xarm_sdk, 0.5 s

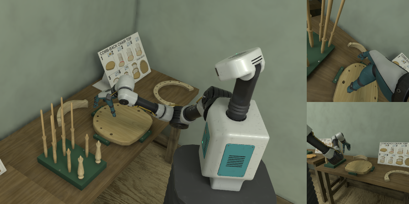R 483 -435 214, 0 0 -100, 85 -53 0, 96, tips 15 -12 123, 23 106 124, 6 106 125, -10 40 66, -21 39 60. Base. Camera 348 838 1244, -6 -80 -60, -99 -1 12
arm.set_servo_cartesian([483.0, -434.6, 214.1, -179.9, 0.1, 58.1])
arm.set_gripper_position(850)
arm.move_thumb(15.0, -12.3, 123.0)
arm.move_index(23.2, 105.6, 124.3)
arm.move_middle(6.1, 106.3, 125.3)
arm.move_ring(-10.1, 40.1, 66.5)
arm.move_little(-21.2, 39.0, 59.9)
base.move(0.0, 0.0, 0.0)

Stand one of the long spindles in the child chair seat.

arm.set_servo_cartesian([516.0, -408.5, 190.2, -181.6, -6.7, 52.5])
arm.set_gripper_position(705)
arm.move_thumb(15.1, -0.6, 124.1)
arm.move_index(23.2, 90.5, 125.3)
arm.move_middle(6.1, 94.3, 125.3)
arm.move_ring(-10.2, 40.2, 66.3)
arm.move_little(-20.9, 39.1, 59.9)
